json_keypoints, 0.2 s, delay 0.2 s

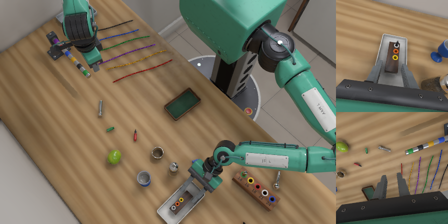R 560 -134 1062, 0 -1 -100, -15 -99 1, 24. L 573 384 840, 77 5 -64, 7 -100 1, 45. Camera 755 493 2051, -25 -30 -92, -76 65 -1
{"right": {"points": [560.4, -133.8, 1182.3, 563.5, -112.7, 1062.2, 557.0, -156.2, 1062.4]}, "left": {"points": [480.4, 378.3, 916.9, 574.8, 351.4, 840.6, 570.4, 416.4, 840.1]}}

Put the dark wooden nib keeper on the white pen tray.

{"right": {"points": [560.1, -133.9, 1182.5, 563.2, -112.7, 1062.4, 556.7, -156.2, 1062.6]}, "left": {"points": [468.7, 377.6, 993.5, 563.2, 350.7, 917.3, 558.8, 415.8, 916.8]}}
